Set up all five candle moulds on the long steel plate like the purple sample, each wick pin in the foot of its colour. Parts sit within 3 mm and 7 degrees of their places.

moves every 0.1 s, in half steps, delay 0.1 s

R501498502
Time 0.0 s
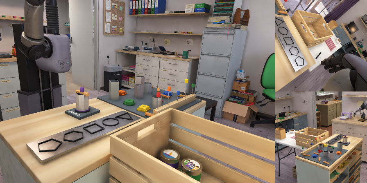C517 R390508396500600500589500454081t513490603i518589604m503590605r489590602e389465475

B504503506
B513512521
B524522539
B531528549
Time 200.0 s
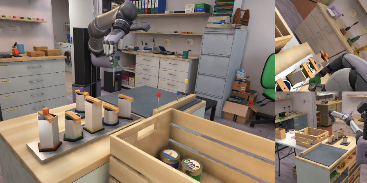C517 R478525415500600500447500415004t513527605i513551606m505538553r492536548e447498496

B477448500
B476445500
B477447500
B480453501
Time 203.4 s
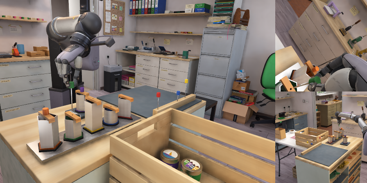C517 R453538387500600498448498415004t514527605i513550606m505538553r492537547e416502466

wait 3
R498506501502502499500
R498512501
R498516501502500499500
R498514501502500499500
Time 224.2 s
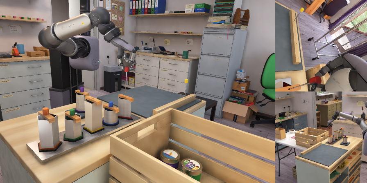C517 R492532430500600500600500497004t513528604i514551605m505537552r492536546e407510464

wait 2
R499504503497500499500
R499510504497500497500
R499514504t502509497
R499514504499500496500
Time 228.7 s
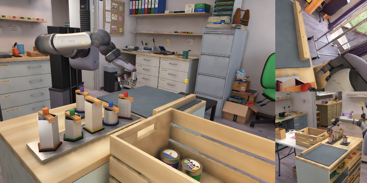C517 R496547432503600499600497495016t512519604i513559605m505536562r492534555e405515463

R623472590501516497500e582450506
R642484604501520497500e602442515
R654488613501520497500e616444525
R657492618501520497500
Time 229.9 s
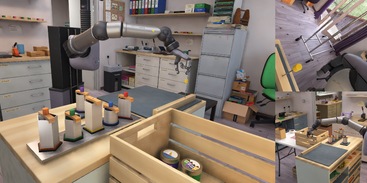C517 R562542480503600500593497465016t512519604i513559605m505536562r492534555e463500492

R533518529
R515516514
R504510507
hold
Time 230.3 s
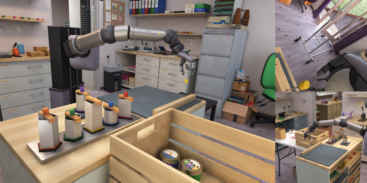C517 R566545484504600501593496463016t512519604i513559605m505536562r492534555e468503497

hold
hold
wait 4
R496498501
hold
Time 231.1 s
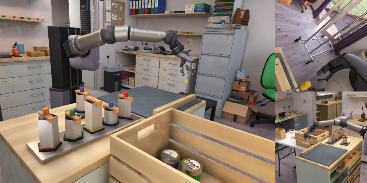C517 R566545484504600500593496463016t512519604i513559605m505536562r492534555e468503497

hold
hold
hold
R499506503e500510494
R499518503
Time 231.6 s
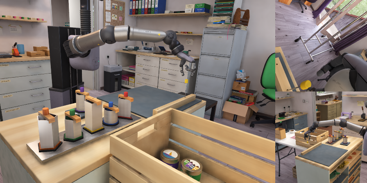C517 R566545484504600500593496463016t512519604i513559605m505536562r492534555e467503496

R499530503
R498536501
R499530503498500501500
R497522503t500504500i500496500
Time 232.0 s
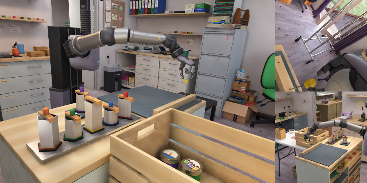C517 R566551483504600500593496463016t512519604i513559605m505536562r492534555e467505495

R499514503t500505500i500495500
R499508503i500495500
Rt500504500i500495500
Rt500504500i500495500
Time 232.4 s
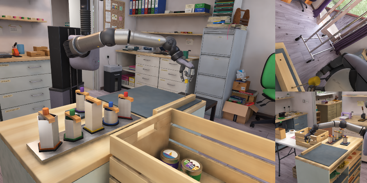C517 R566553483504600500593496463007t513525604i513553605m505536562r492534555e468506495

Ri501495500
Rt500504500i501494500
Rt500503499i500496499
Rt501507498i501493497m500500498r500500498
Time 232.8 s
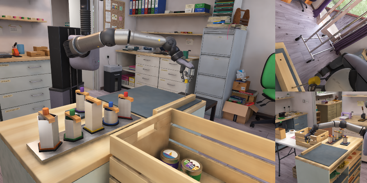C517 R566553483504600500593496463005t513526605i513550606m505536562r492534555e468506495

Rt501510497i501491496m500500497
Rr500500497
R499496503t501511497i502490497m500500497
R499484503r500500498
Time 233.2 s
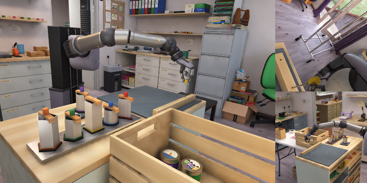C517 R566553483504600500593496463004t513526604i513550605m505536559r492534552e468506495

R499468503m500500497r500500498
R497444503
R494424502500502500500m500500497r500500498
R480414492500508500500
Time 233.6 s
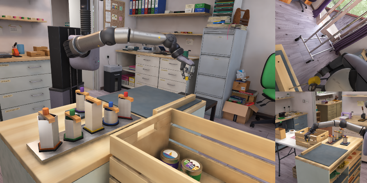C517 R566546483504600500593496463004t513527604i514550605m506536556r492534550e467503496

R465414476500518500500m500500498r500501498
R435430450500532500500
R406446428503546501500e425444447
R383458408503558501500m500501499r500501499e408444438
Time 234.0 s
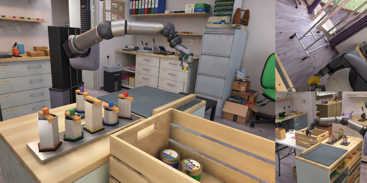C517 R558535477504600500587497450004t513527604i514550605m506536554r492535548e461495492

R367464397503564501500e399450439
R358464391503568501500e398456448
R355464388503570501500e401464455
R353464389501572502500e407472461
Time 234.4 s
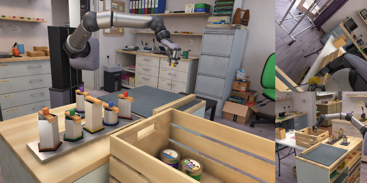C517 R537529460503600500564498423005t513527604i514550605m506537553r492535548e445488483

R353464389501572504500e413480468
R353464387501574504500e421488472
R355462386501574504500t503511497r500501499
R355462386501574502500
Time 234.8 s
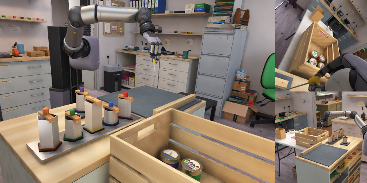C517 R515524441502600500529499404005t513527604i514550605m506537553r492536547e432485478

R355462386501572502500
R353462387501572502500e453506484
R353462387501572504500e466508486
R355464388501572504500e479510488
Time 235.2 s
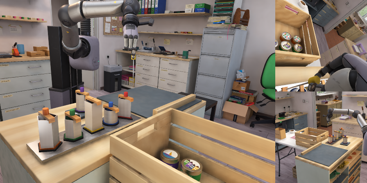C517 R492518423502600500490500400005t514527604i514550605m506537553r492536547e423485475

R360466391501570504500e494510494
R375472403499562503500e506512494
R395480419499552503500e513514496
R424502443499538503500
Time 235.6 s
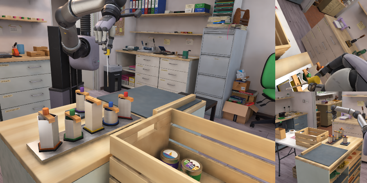C517 R470514405501600501454501411005t514527604i514550605m506537553r492536547e423487474

R452524463499524503500
R473532482
R487528494498506501500
R496520499
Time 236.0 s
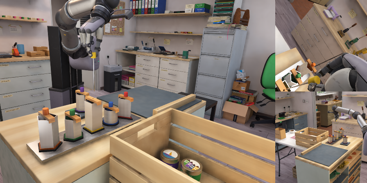C517 R466518402500600500448500415005t514527604i514550605m506537553r492536547e422489473

R499514503
hold
hold
hold
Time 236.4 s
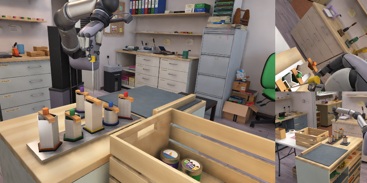C517 R466520402500600500447500415005t514527604i514550605m506537553r492536547e421490472

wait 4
R501500504
hold
Rt501510497i501490497
R501498502
hold
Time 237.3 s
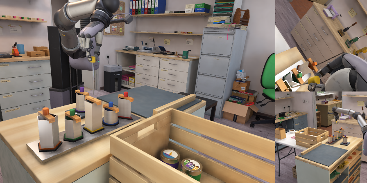C517 R466521402500600500447500415005t514527604i514550606m506537553r492536547e421490472

hold
hold
R499504504
R499510504499500503500
R497512503
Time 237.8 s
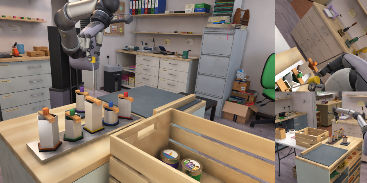C517 R466521402500600500447500415005t514527604i513550606m506537553r492536547e421490472

R497510503
R499508503
R499506503
R499506503
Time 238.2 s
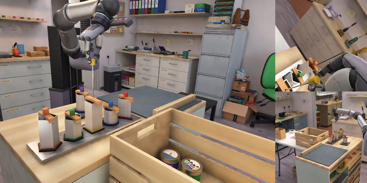C517 R466523402499600499447499415005t514527604i513550606m506537553r492536547e421490472

R499506503
R501506502
R501506502t500510497
hold
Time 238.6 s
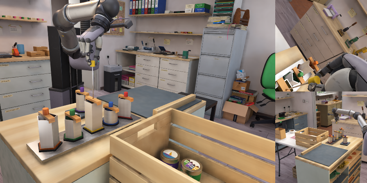C517 R465524402499600499447499415005t514527604i513550606m506537553r492536547e420490471

hold
hold
R499498504
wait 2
R501506502
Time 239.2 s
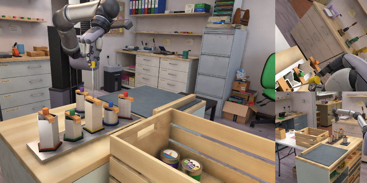C517 R465525402499600499447499415004t513527604i513550606m506537553r492536547e420490471

R501512502
R501522502
R501530502
R501542502
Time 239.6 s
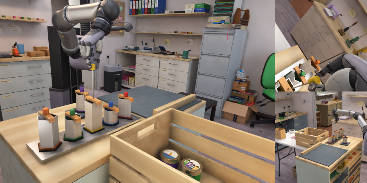C517 R466528402499600499447499415004t513527604i513550606m506537553r492536547e420491471

R501552502
R499558503
R499560503e487526485
R499560503
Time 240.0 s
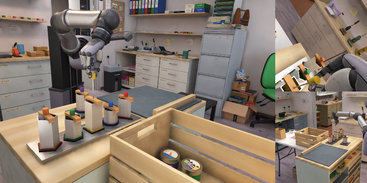C517 R466536402499600499447499415004t513527604i513550606m506537553r492536547e418494469

R501560502
R501554502
R499548503
R499538503
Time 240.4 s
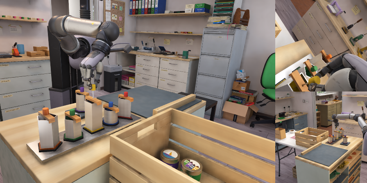C517 R466545402499600499447499415004t513527604i513550606m506537553r492536547e417497468

R499532503t501507498i501492497
R501526502t500503499i500497499
R501522502t500499500i500501500
R501514502498500501500t500499500i500502500
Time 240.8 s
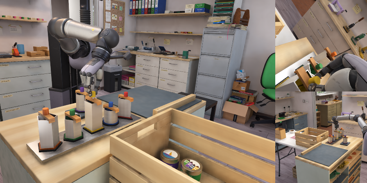C517 R466551402499600499447499415007t513525604i513552606m506537553r492536547e417499467

Rt500499500
hold
R499498503
hold
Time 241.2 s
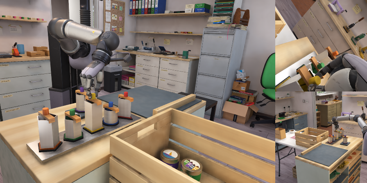C517 R466551402499600499447498415008t513525604i513552606m506537553r492536547e417499467

hold
R499496503t500496500i500505500
Rt500493500i500507500m500498503r500499504
R501494502t500495500m500499506
R501492502t500498500m500500507r500499504
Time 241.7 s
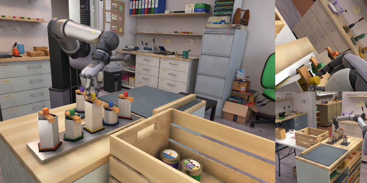C517 R466551402499600499447498415014t513520604i513558606m506536555r492536549e417499467

R501480502m500500505r500499504
R499470504m500500504r500499504
R499472504r500499504e506478511
Re517462520
